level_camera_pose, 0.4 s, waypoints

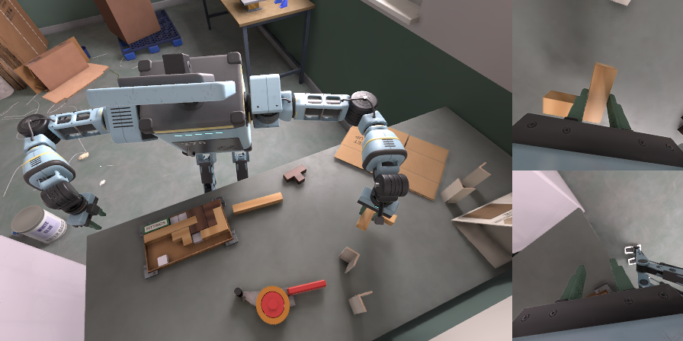R -656 828 358, -1 100 0, -4 0 100, 44. L 359 842 362, -1 100 0, -83 0 56, 34. Base. Camera 1731, -5 82 56, 100 6 0
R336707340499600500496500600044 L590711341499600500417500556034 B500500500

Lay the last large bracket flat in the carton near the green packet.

L590710341500600500417500556001 B480452514
